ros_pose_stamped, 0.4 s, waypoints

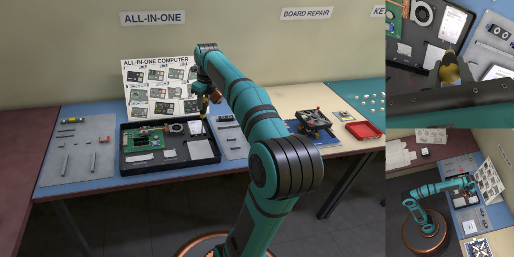R 562 85 179, 0 0 -100, 66 -75 0, 31. Camera -293 213 786, 75 -8 -65, -7 -100 3
pose: {position: {x: 0.5618, y: 0.0855, z: 0.1793}, orientation: {x: -0.935, y: -0.354, z: 0.001, w: 0.001}}
gripper: {position: 0.0308}

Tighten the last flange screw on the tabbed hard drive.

pose: {position: {x: 0.5616, y: 0.0864, z: 0.1858}, orientation: {x: -0.870, y: -0.493, z: 0.003, w: 0.001}}
gripper: {position: 0.0214}
